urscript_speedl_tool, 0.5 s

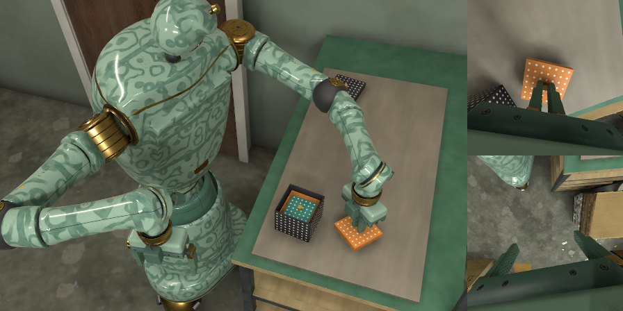R -207 931 531, 1 100 0, 98 -1 -21, 110. L 248 1065 698, 0 100 -1, 48 -1 -88, 11. Camera 1121, -5 74 67, 100 7 0

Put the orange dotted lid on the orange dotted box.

speedl(in_tool([0.000, 0.000, 0.000, 0.00, 0.00, 0.00]), a=5) # right
rq_move(0) # right
speedl(in_tool([-0.049, -0.042, -0.161, 0.00, -0.01, -0.21]), a=5) # left
rq_move(238) # left
